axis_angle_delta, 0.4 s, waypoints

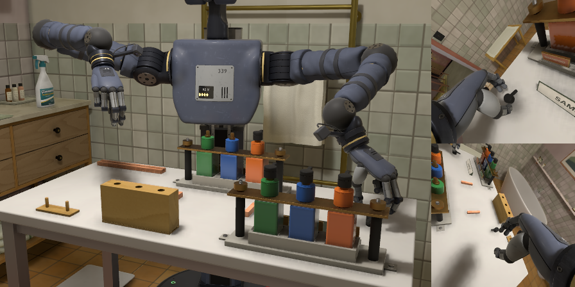R 471 -211 1043, 1 0 -100, 86 51 0, 39, tips 15 20 124, 24 73 125, 6 74 126, -10 41 66, -22 39 60. L 625 418 890, 0 0 -100, -59 -81 0, 38, tips 15 -20 125, 24 -74 125, 6 -73 125, -10 -40 66, -22 -39 59. Base. Camera 1655 211 1277, -96 -13 -24, -13 99 0

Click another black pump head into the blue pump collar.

right position: 0.0 0.0 0.0; gripper: 3.9; thumb: 0.0 0.0 0.0; index: 0.0 0.0 0.0; middle: 0.0 0.0 0.0; ring: 0.0 0.0 0.0; little: 0.0 0.0 -0.1
left position: -0.1 0.4 -2.1; rotation: 0.16 -0.14 0.98 2.4; gripper: 3.9; thumb: 0.0 0.0 0.0; index: 0.0 0.0 0.0; middle: 0.0 0.0 0.0; ring: 0.0 0.0 0.0; little: 0.0 0.0 0.0
base: 0.0 0.0 0.0
